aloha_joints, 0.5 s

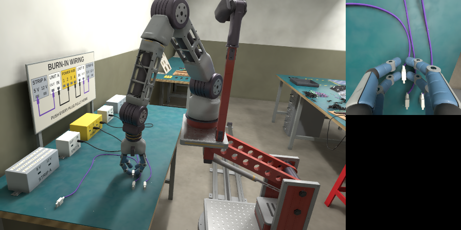R joints -56 40 120 -15 28 -120, 555 347 22, 3 -17 -99, -99 -16 -1, 8, tips 19 -12 147, 18 12 147, -18 13 146, -18 -12 147. Torso joints 409. Base. Camera 363 1203 570, 5 -94 -34, -99 -8 6
[-0.972, 0.696, 2.091, -0.260, 0.491, -2.090, 0.06, 0.019, -0.012, 0.147, 0.018, 0.012, 0.147, -0.018, 0.013, 0.146, -0.018, -0.012, 0.147, 0.409, 0.000, 0.000, 0.000]

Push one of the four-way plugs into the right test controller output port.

[-0.972, 0.696, 2.091, -0.260, 0.490, -2.090, 0.00, 0.019, 0.000, 0.143, 0.018, -0.003, 0.141, -0.018, -0.002, 0.141, -0.018, 0.003, 0.141, 0.409, 0.000, 0.000, 0.000]
